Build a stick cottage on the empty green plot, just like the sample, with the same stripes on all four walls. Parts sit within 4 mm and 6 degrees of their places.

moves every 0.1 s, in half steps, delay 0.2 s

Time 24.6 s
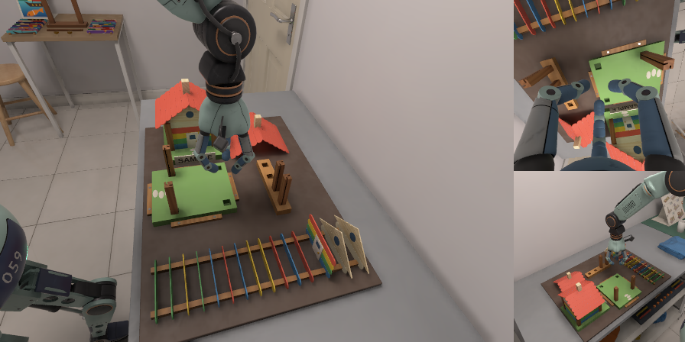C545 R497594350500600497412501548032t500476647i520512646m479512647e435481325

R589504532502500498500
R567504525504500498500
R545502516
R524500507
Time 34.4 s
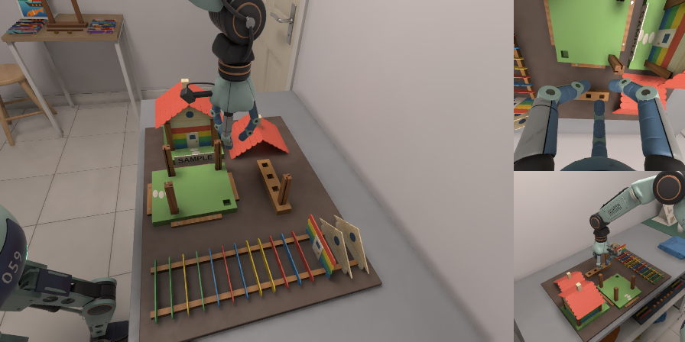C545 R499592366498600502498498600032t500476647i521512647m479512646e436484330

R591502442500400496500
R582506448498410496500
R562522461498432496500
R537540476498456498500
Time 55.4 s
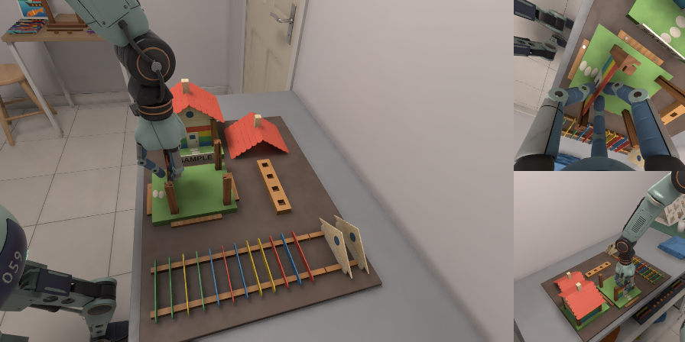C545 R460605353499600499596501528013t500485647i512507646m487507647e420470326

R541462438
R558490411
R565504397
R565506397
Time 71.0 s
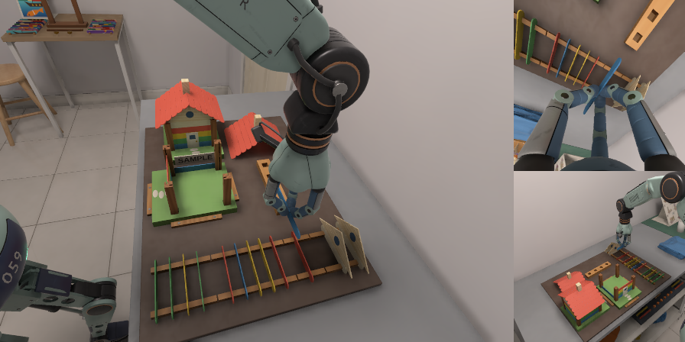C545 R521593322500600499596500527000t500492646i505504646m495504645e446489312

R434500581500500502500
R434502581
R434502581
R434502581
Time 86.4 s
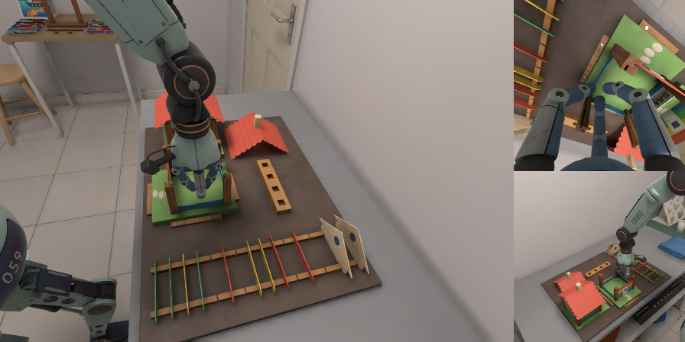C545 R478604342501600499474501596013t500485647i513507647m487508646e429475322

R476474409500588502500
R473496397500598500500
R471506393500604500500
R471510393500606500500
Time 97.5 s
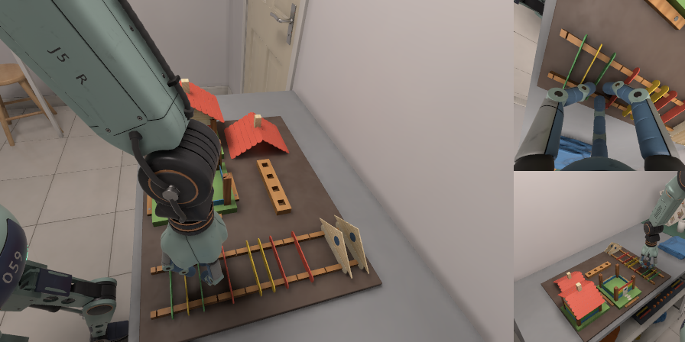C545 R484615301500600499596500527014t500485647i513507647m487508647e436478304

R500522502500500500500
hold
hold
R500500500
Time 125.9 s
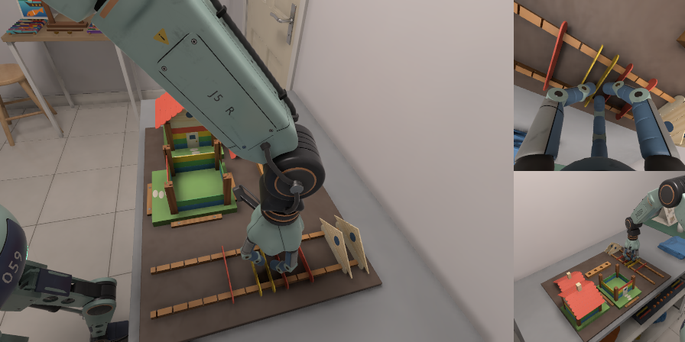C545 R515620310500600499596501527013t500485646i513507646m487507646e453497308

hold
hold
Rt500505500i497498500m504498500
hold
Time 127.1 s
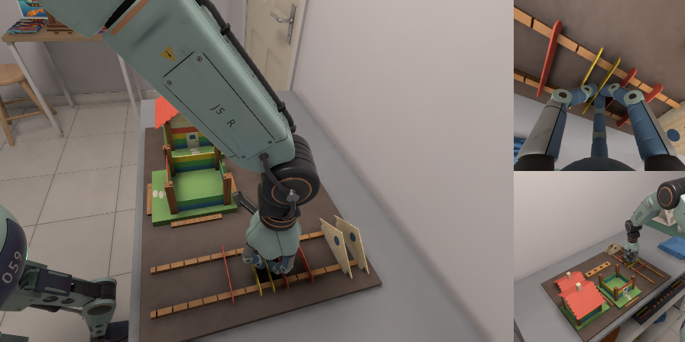C545 R515623310500600499596500527004t500488647i507505647m492505647e454498308

Rt500524484i474484476m529483477
Rt500524484i472484475m529483475
R500498500i473484475
R500482500
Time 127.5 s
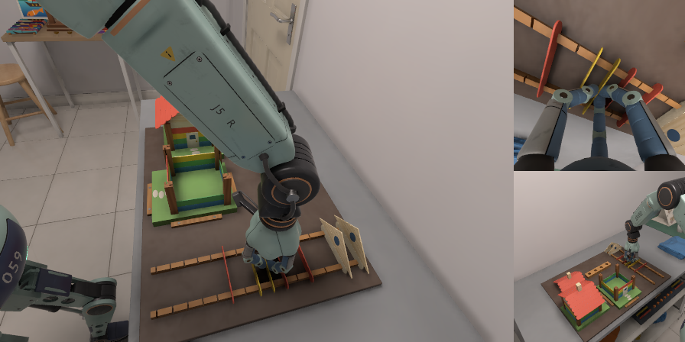C545 R515623310500600499596500527000t500491646i505503646m495503645e454498308

R500460500
R500436500
R500414502
R496404508
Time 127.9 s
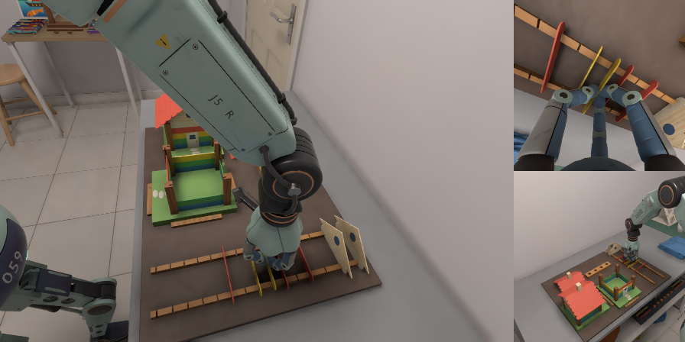C545 R515619310500600499596500527000t500491646i505503646m495503645e452496308

R491406518
R480424543
R467446569
R458472584
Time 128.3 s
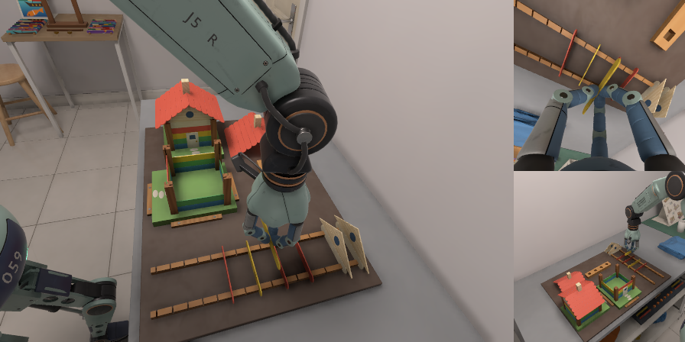C545 R514599312500600499596500527000t500491646i505503646m495503645e444485308

R454490590500498502500
R454500590
R454502590
R454500588
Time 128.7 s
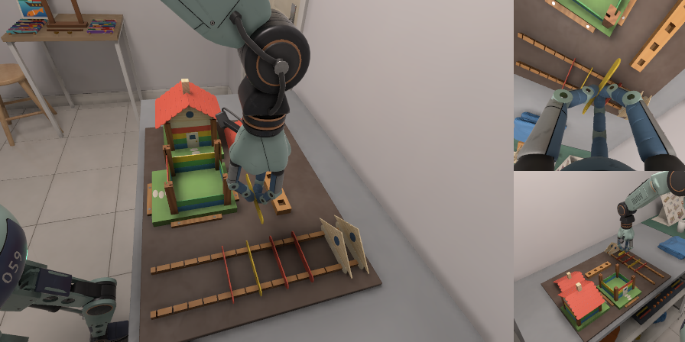C545 R506592329500600499596500527000t500491646i505503646m495503645e436479315

R454502590
R456504588502500502500
R460506578
R474516553
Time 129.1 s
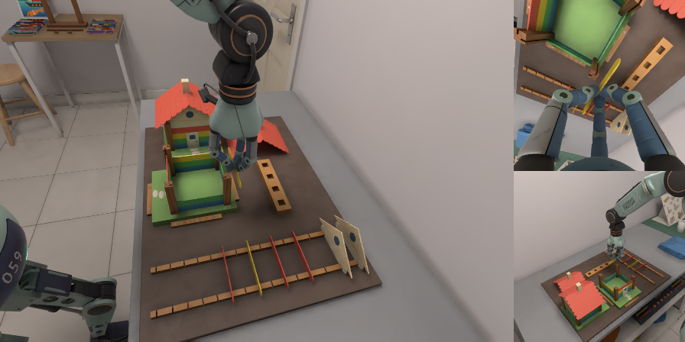C545 R496592349500600499596500528000t500491646i505503646m495503645e431477323

R487526527
R496520510
hold
hold
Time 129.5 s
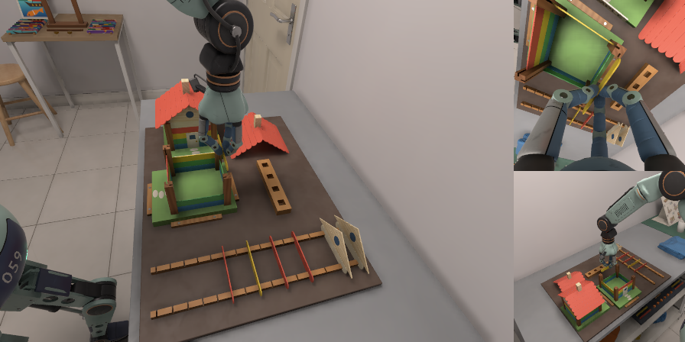C545 R490595361499600499596501527000t500491646i505503646m495503645e431478328

hold
R502502500
R502506500
R502508500
R502506500
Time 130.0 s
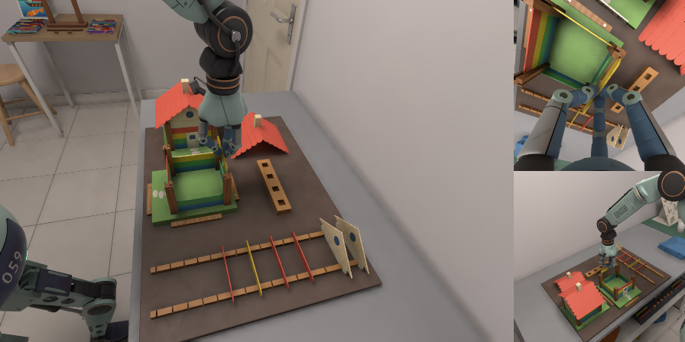C545 R490596361499600499596501528000t500491646i505503646m495503645e431479329

R500508500
R500510500
hold
hold
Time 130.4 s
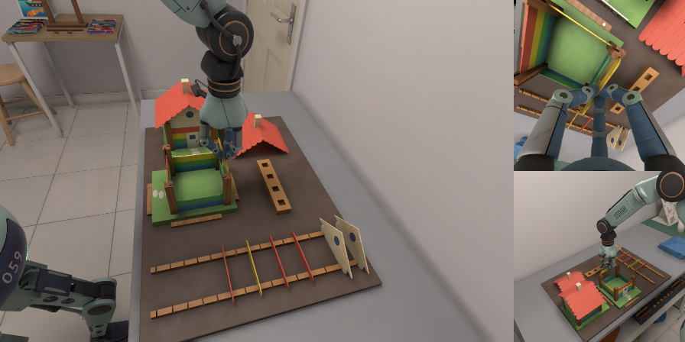C545 R490598361499600499596501528000t500491646i505503646m495503645e432479329

hold
R500518500
R500536500
R500544500
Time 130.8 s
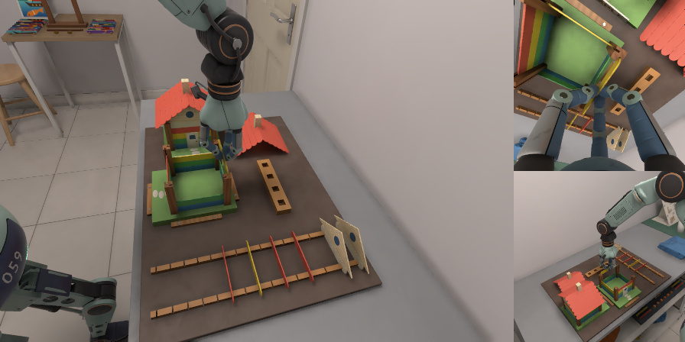C545 R490599361499600499596501528000t500491646i505503646m495503645e432480329

R500544500
R500534500
R500524500
R500512500
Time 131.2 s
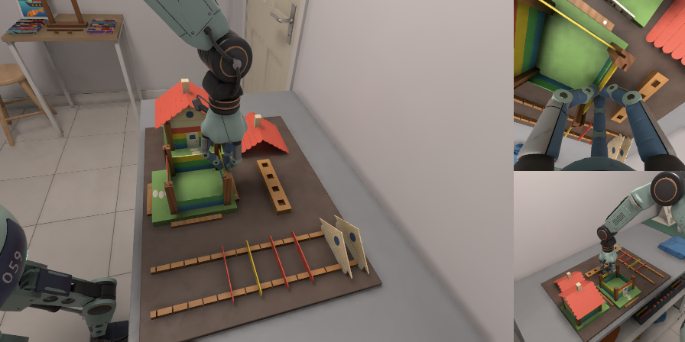C545 R490607361499600499596501528000t500491646i505503646m495503645e436484331

hold
hold
Rt500518489i479487483m522487483
Rt500506497i492495495m508495495
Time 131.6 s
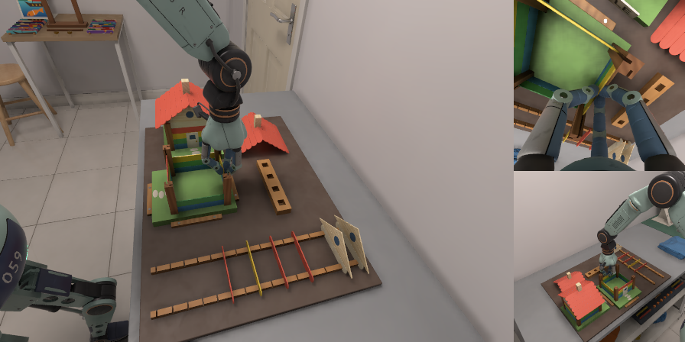C545 R490611361499600499596501528000t500491646i505503646m495503645e437485332

Rt500499500i501500500m499500500
Rt500497500i502501500m497501500
Rt500496500i503502500m496502500
Rt500497499
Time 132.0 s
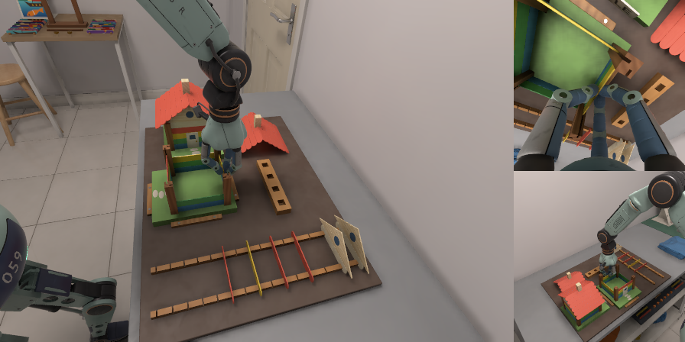C545 R490610361499600499596501528000t500490646i506504646m494504646e437485332

hold
Rt500500501i504502500m498501500
Rt500500501m497501501
Rm497501501
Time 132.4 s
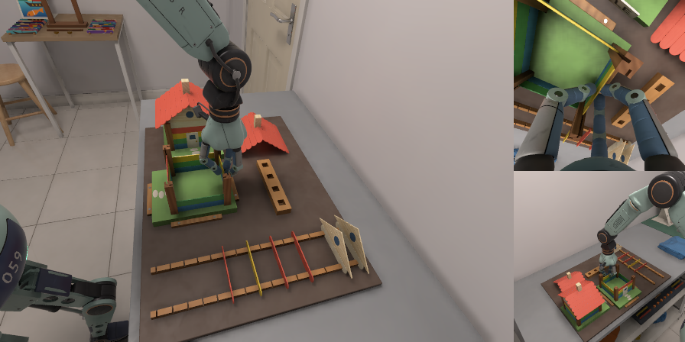C545 R490611361499600499596501528007t500486646i509505646m491506646e437485332

Rt500499500i502501501m498501501
hold
Rm499501500
R500496500
R500472500
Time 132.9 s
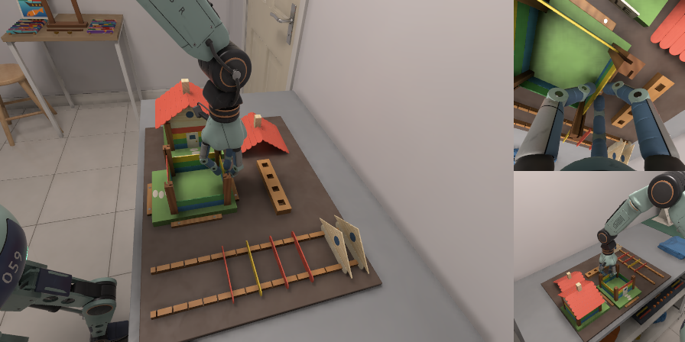C545 R490611361499600499596501528013t500485647i513508647m488507646e437485332

R500444498
R505420484
R512416464
R525446431
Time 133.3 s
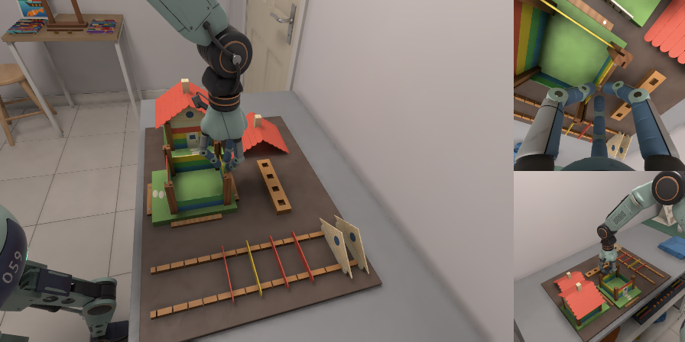C545 R490602361499600499596501528014t500485647i513508647m487508646e434482330

R539484402
R543504388
R541506388
R539506388498500498500
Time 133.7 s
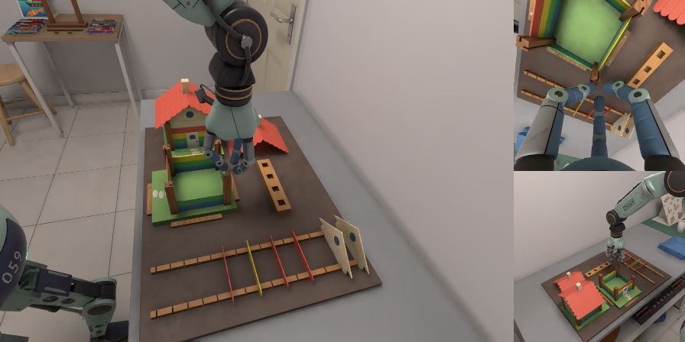C545 R496593344499600500596501528014t500485647i513508647m487508646e432477322

R541512390
R539530396
R534552405
R523578439
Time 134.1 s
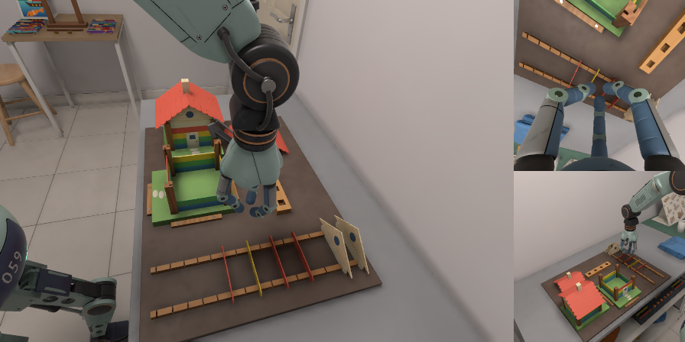C545 R506597317499600500596501528014t500485647i513508647m487508646e438480310

R509594474
R502584494
R500564500
R500550500
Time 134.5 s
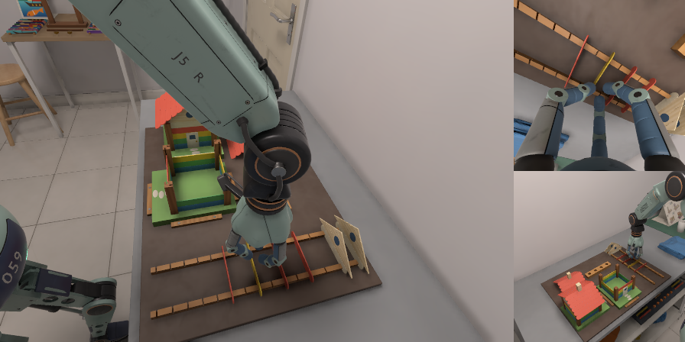C545 R509613308499600500596501528014t500485647i513508647m487508646e446488307

R500536500
R500520502
hold
hold
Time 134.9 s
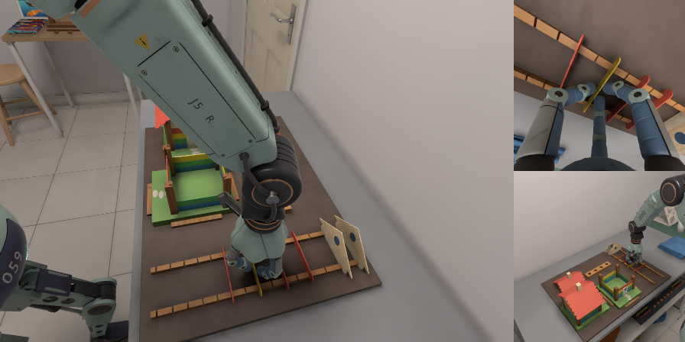C545 R509622308500600499596501528014t500485647i513508647m487508646e451494307

hold
Rt500505500i495497500m504498500
hold
Rt500505500i495497500m504498500
Rt500505500i495497499m504497500
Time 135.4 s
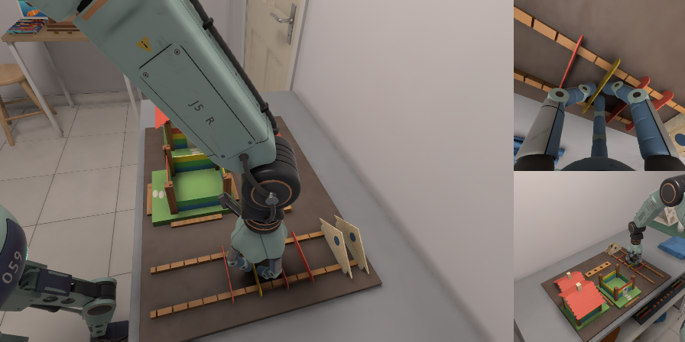C545 R509623308500600499596500528010t500487647i511507647m488507647e451495307

Rt500500499i499499499m504497500
Rt500500499m504497500
Rt500507497i493495496m506496496
Rt500517492i481489488m516490488
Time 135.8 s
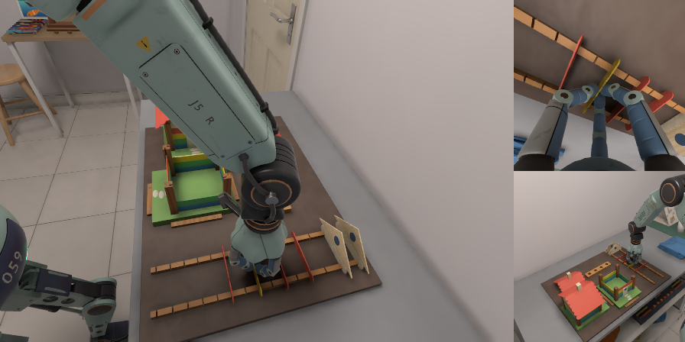C545 R509623308500600499596500528003t500489647i508505647m492505647e451495307

Rt500525485i472483477m525485478
Rt500526483i472482475m527483475
R500490500i472483475m527484475
R500470498t500524484
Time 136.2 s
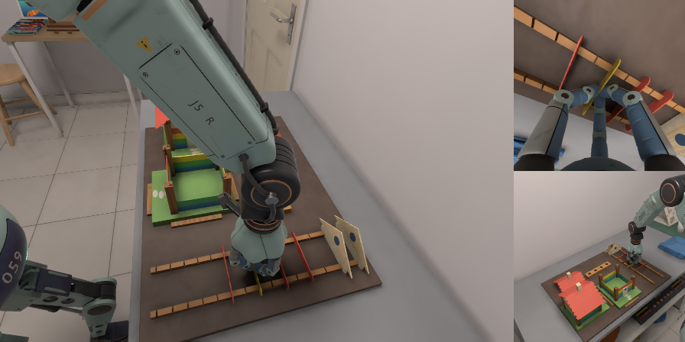C545 R509623308500600499596500528000t500492646i505504646m494504646e451495307

R500444498
R500416500
R496404504500496500500
R492406510500486500500
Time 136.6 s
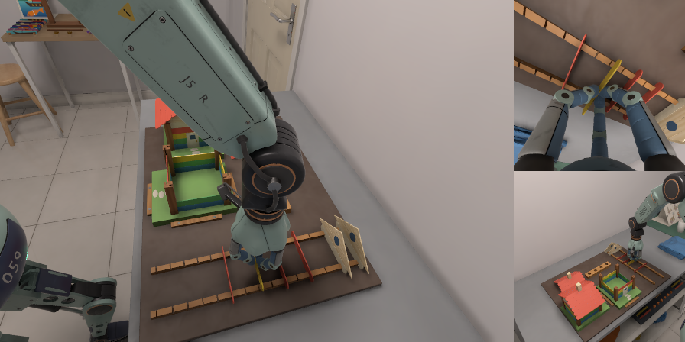C545 R509611308500600499596500528000t500492646i504504646m494504646e446488307

R485424519500476500500
R479450525500470502500
R475470527500464502500
R475482527500462502500
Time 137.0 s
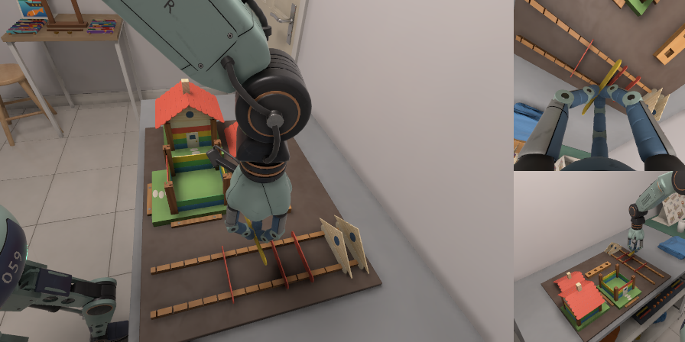C545 R506594312500600499591500542000t500492646i504504646m494504646e437478308

R475488527500462500500
R475492529500464500500
R475496529500462500500
R475498527500462502500
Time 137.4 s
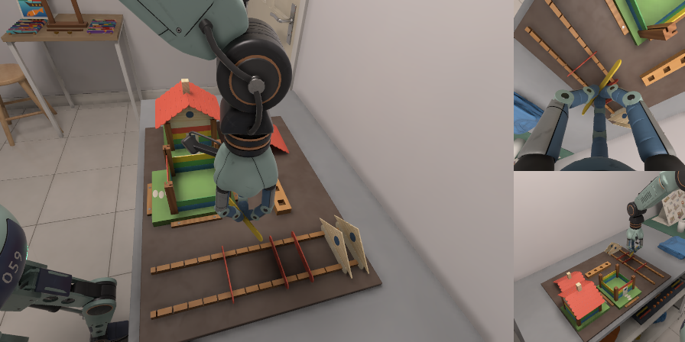C545 R501592317501600499577500564000t500492646i504504646m494504646e433475309

R475500529500462502500
R473502529500464500500
R473500529500464500500
R475500527500462500500
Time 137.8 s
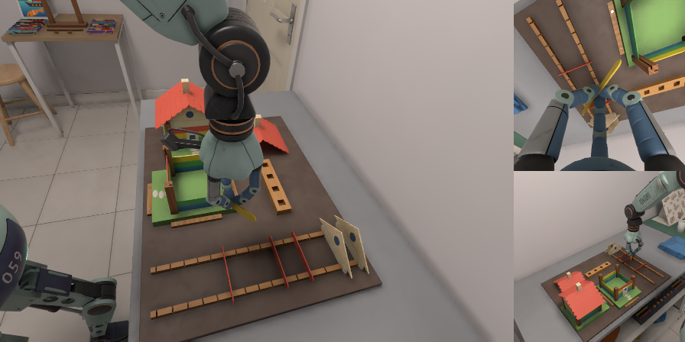C545 R495591323500600499556501583000t500492646i504504646m494504646e430473312

R475502527500462502500
R475502527500464502500
R475500529500464500500
R473500529500462500500
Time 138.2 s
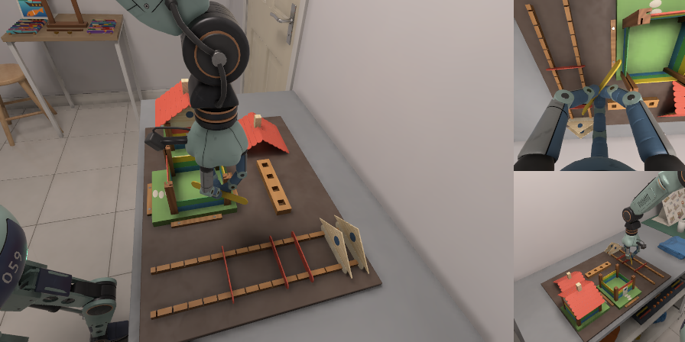C545 R490592329500600499530501595000t500492646i504504646m494504646e427471314

R473500529500462500500
R475502529500462500500
R475502529500462500500
R475502527500462502500
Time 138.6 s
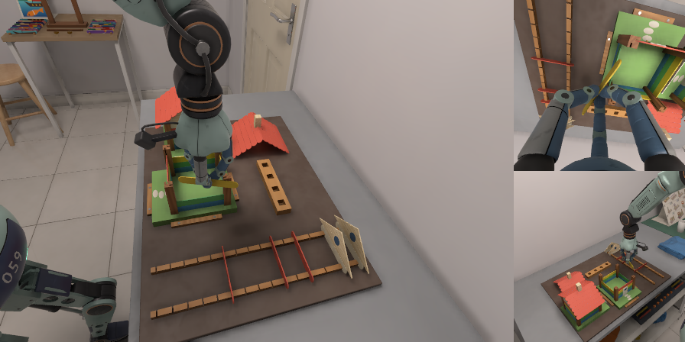C545 R484592336500600499502501600000t500492646i504504645m494504646e423470316

R479510523500468502500
R483524517500478500500
R490524510500488500500
R496512504
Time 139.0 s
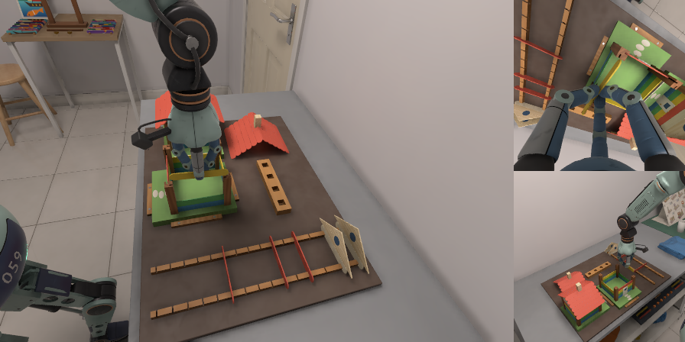C545 R479593341500600499476501597000t500492646i504504645m494504645e422469318

hold
hold
R502502500500498500500
R502506500500496500500
R502508500
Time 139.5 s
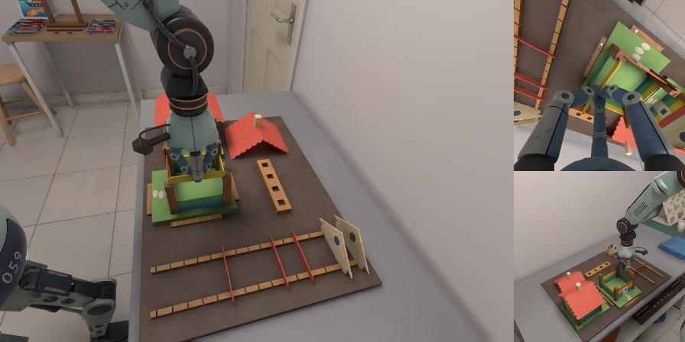C545 R478596342500600499473501596000t500492646i504504645m494504645e423470319

R500508502
R500508502
R500508500
R500506500
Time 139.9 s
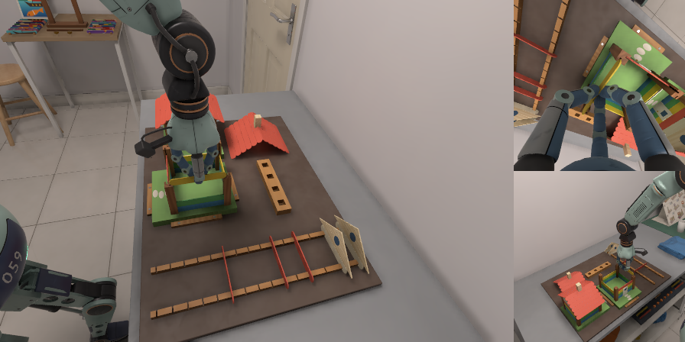C545 R478597342500600499471501596000t500492646i504504646m494504646e424470320

hold
hold
hold
R500516500
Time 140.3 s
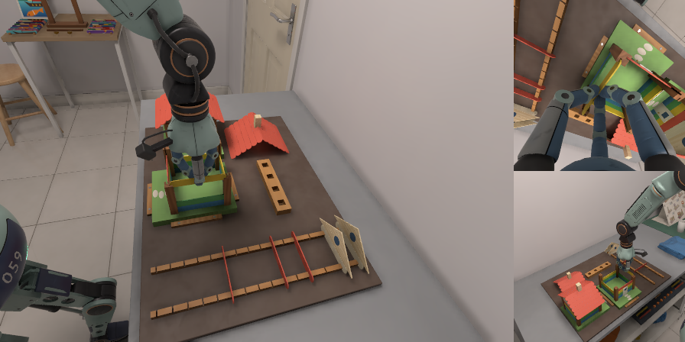C545 R478598342500600499471501596000t500492646i504504645m494504645e424471320

R500536500
R500546500
R500544500
R498536500
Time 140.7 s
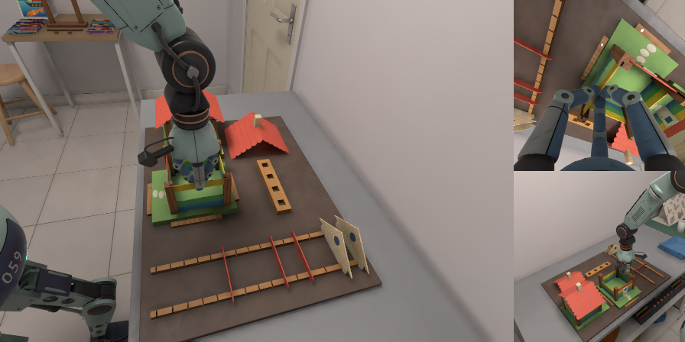C545 R478605342500600499471501596000t500492646i504504645m494504645e428474322

R498524500
R500512500
hold
hold
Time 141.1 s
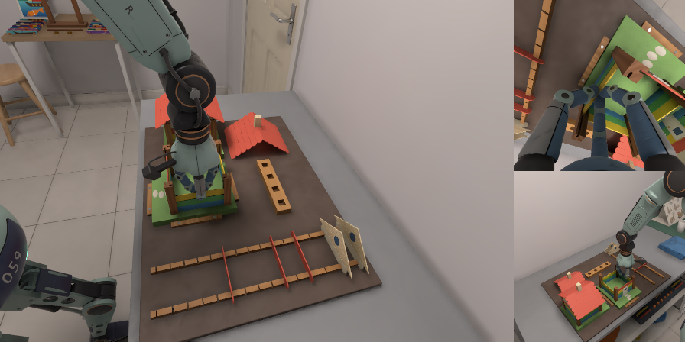C545 R478610342500600499471501596000t500492646i504504645m494504645e431477323

hold
Rt500519489i478486483m521487483
Rt500507497i492495495m508495495
Rt500499500i501500500m499500500
Rt500497500i503501500m498501500
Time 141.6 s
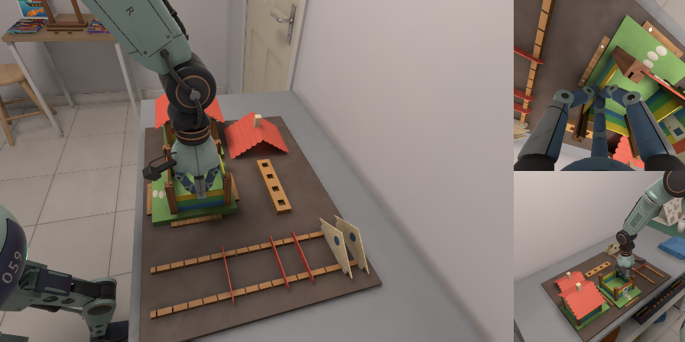C545 R478610342500600499471501596000t500492646i505504646m494504646e431477323

Rt500495499i504502499m496502499
Rt500495499i506502500m496502500
Rt500495500m496502501
Rt500498500i504501501m497501501
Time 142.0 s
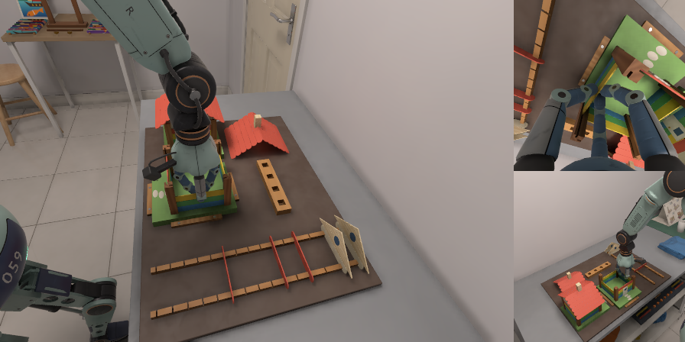C545 R478610342500600499471501596008t500487646i509506645m490506645e431477323

hold
Rt500501500
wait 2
R500472500
R500444498500502500500
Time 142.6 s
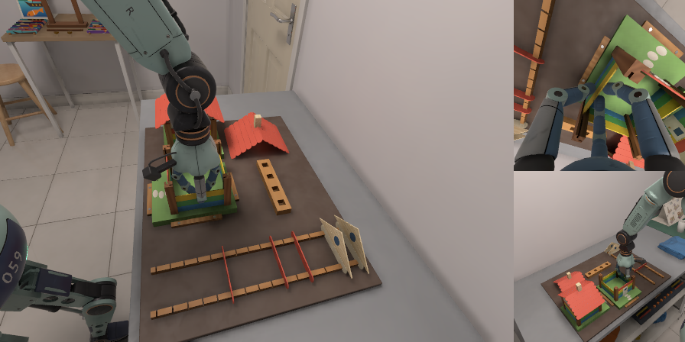C545 R478610342500600499471501596013t500485646i512507646m488507646e431477323

R505422488500514500500
R513416475500530500500
R526444451500558500500
R535484432500582500500
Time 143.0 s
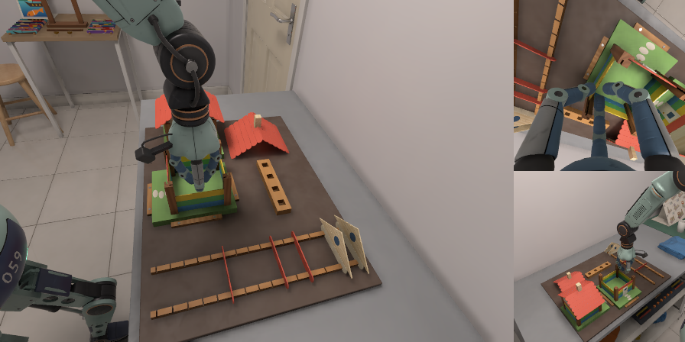C545 R479597340501600499479501598013t500485646i512507646m488507646e425472320

R540502424500594500500
R540506422500596500500
R540510422500596500500
R538518422500596500500
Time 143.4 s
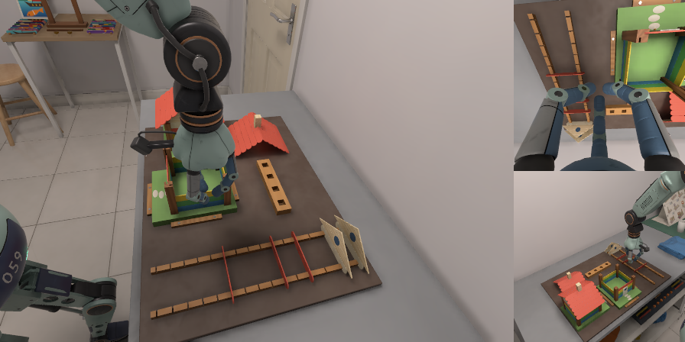C545 R486593326500600499539501592013t500485646i512507646m487507646e424470314

R537534426500592498500
R535554432500584498500
R522578455500554498500
R509592480498524500500
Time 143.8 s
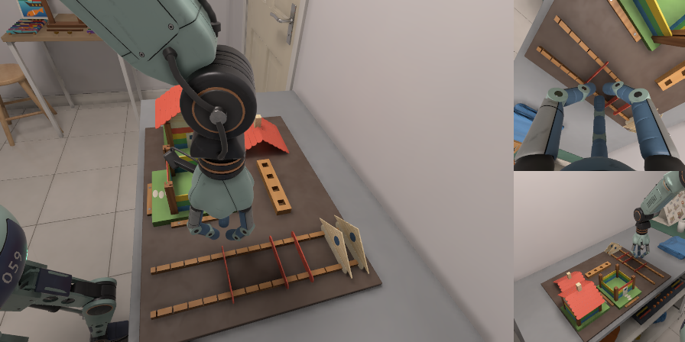C545 R495599309500600500590500545013t500485646i512507646m487507646e431474308

R500582496498508500500
R500564500
R498546500
R498536500
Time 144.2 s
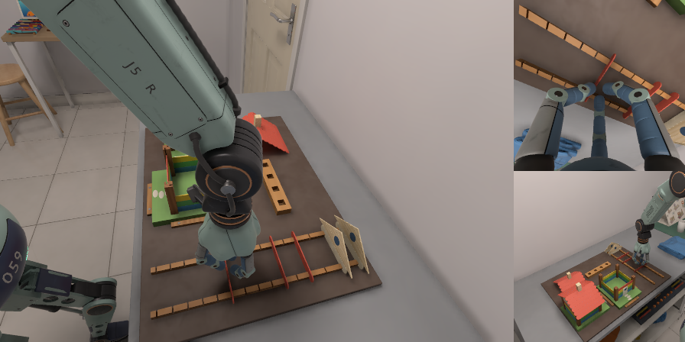C545 R497616305499600499596501527013t500485646i512507646m487507646e443484305

R500520500
hold
hold
hold
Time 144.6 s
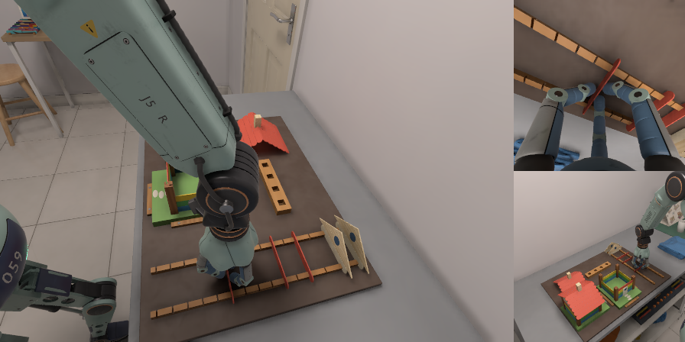C545 R497623305500600499596501527013t500485646i512507646m487507646e447488306

Rt500504500i497498500m504498500
hold
Rt500504500i496498500m504497500
Rt500504500i496498500m504497500
Rt500502500i496498500m504497500
Rt500499500i496497500m500500499
